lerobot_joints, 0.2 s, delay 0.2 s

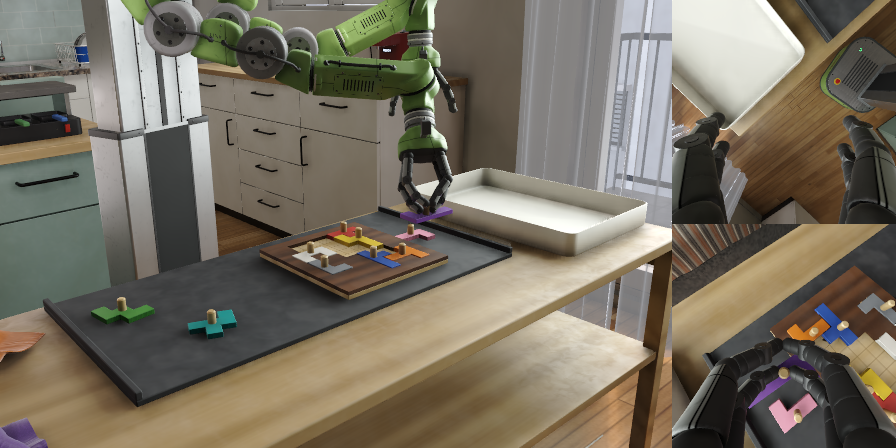R joints -37 33 28 23 115 101 -28, 618 28 108, 35 -43 -83, -80 -60 -2, 0, tips 18 -7 146, 18 6 146, -18 12 147, -18 -13 147. L joints 38 -29 87 58 125 151 114, 401 408 216, 9 -7 -99, -85 -52 -4, 126, tips 18 74 147, 18 -74 147, -18 -74 147, -18 74 147. Torso joints 785. Base. Camera 1186 -1064 484, -55 77 -32, 82 58 -2
{"right_j1.pos": -36.6, "right_j2.pos": 33.5, "right_j3.pos": 28.3, "right_j4.pos": 22.7, "right_j5.pos": 114.7, "right_j6.pos": 101.4, "right_j7.pos": -28.3, "right_grip.pos": 0, "right_thumb_x.pos": 18.4, "right_thumb_y.pos": -7.3, "right_thumb_z.pos": 145.9, "right_index_x.pos": 18.4, "right_index_y.pos": 5.6, "right_index_z.pos": 146.0, "right_middle_x.pos": -18.4, "right_middle_y.pos": 12.3, "right_middle_z.pos": 146.7, "right_ring_x.pos": -18.4, "right_ring_y.pos": -12.6, "right_ring_z.pos": 146.8, "left_j1.pos": 37.8, "left_j2.pos": -28.5, "left_j3.pos": 86.8, "left_j4.pos": 57.5, "left_j5.pos": 124.9, "left_j6.pos": 150.7, "left_j7.pos": 114.2, "left_grip.pos": 100, "left_thumb_x.pos": 18.4, "left_thumb_y.pos": 74.0, "left_thumb_z.pos": 146.6, "left_index_x.pos": 18.4, "left_index_y.pos": -74.1, "left_index_z.pos": 146.5, "left_middle_x.pos": -18.4, "left_middle_y.pos": -74.1, "left_middle_z.pos": 146.5, "left_ring_x.pos": -18.4, "left_ring_y.pos": 74.1, "left_ring_z.pos": 146.5, "t1.pos": 785.3, "forward.pos": 0.0, "left.pos": 0.0, "turn_left.pos": 0.0}

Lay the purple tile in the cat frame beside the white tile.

{"right_j1.pos": -35.0, "right_j2.pos": 39.2, "right_j3.pos": 24.4, "right_j4.pos": 19.9, "right_j5.pos": 114.5, "right_j6.pos": 111.3, "right_j7.pos": -18.3, "right_grip.pos": 0, "right_thumb_x.pos": 18.4, "right_thumb_y.pos": -5.0, "right_thumb_z.pos": 144.9, "right_index_x.pos": 18.4, "right_index_y.pos": 1.4, "right_index_z.pos": 144.3, "right_middle_x.pos": -18.4, "right_middle_y.pos": 5.5, "right_middle_z.pos": 144.3, "right_ring_x.pos": -18.4, "right_ring_y.pos": -5.7, "right_ring_z.pos": 144.5, "left_j1.pos": 37.8, "left_j2.pos": -28.5, "left_j3.pos": 86.8, "left_j4.pos": 57.5, "left_j5.pos": 124.9, "left_j6.pos": 150.8, "left_j7.pos": 114.2, "left_grip.pos": 100, "left_thumb_x.pos": 18.4, "left_thumb_y.pos": 74.0, "left_thumb_z.pos": 146.6, "left_index_x.pos": 18.4, "left_index_y.pos": -74.1, "left_index_z.pos": 146.5, "left_middle_x.pos": -18.4, "left_middle_y.pos": -74.1, "left_middle_z.pos": 146.5, "left_ring_x.pos": -18.4, "left_ring_y.pos": 74.1, "left_ring_z.pos": 146.5, "t1.pos": 785.3, "forward.pos": -0.1, "left.pos": -0.1, "turn_left.pos": 0.0}
